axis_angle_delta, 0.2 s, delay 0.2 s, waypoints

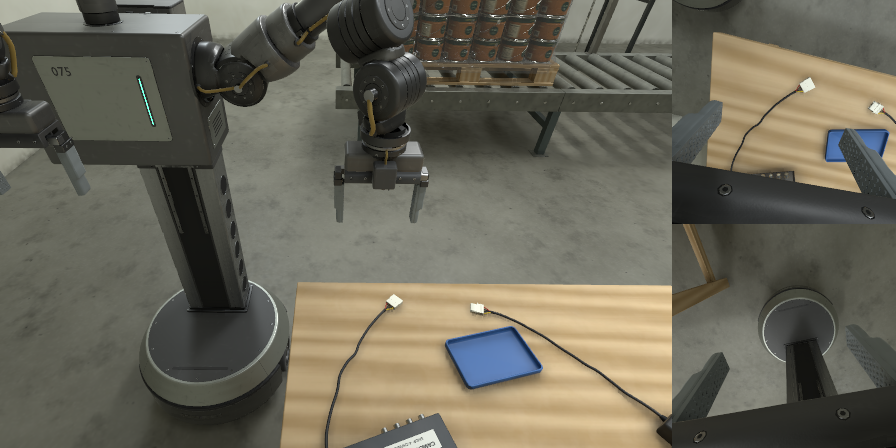R 386 10 282, 0 0 -100, 0 -100 0, 110. L 367 516 219, 0 0 -100, 0 100 0, 110. Camera 855 446 599, -77 1 -64, 0 100 1

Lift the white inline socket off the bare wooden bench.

right position: 0.1 1.2 -0.6; gripper: 7.0
left position: 0.0 0.3 -0.2; rotation: 0.00 -0.01 -1.00 2.5; gripper: 7.0
